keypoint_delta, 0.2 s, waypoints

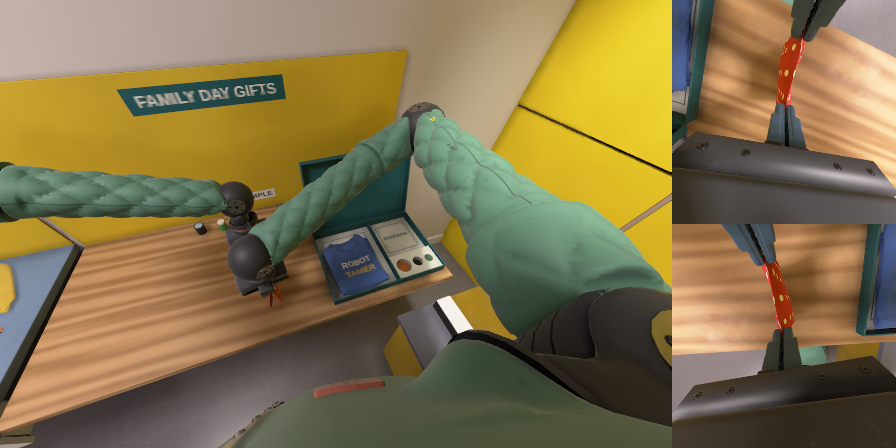R -181 573 278, -9 98 18, 90 0 44, 3. L -225 573 367, 9 98 -19, -90 0 -44, 2. Base. Head -18 48. Camera 725, 0 75 66, 100 0 0

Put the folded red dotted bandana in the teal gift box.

R500500500496500498504500502 L500500500496500498504500502 B500500500
